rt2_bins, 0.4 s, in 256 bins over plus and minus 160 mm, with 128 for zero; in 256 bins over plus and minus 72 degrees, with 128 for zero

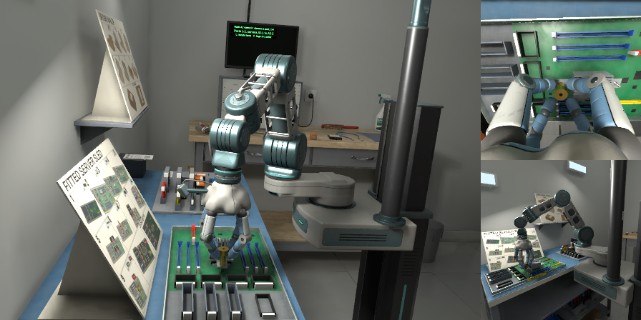R 425 355 67, -1 0 -100, -72 -70 1, 34, tips 0 -26 157, 27 0 158, 0 27 157, -27 0 157. Base. Camera 513 1277 486, -12 -97 -22, -99 11 7

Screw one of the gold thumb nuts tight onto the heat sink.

0 128 128 128 128 128 109 222 128 135 128 121 128 129 128 123 128 133 128 128 128 128 128
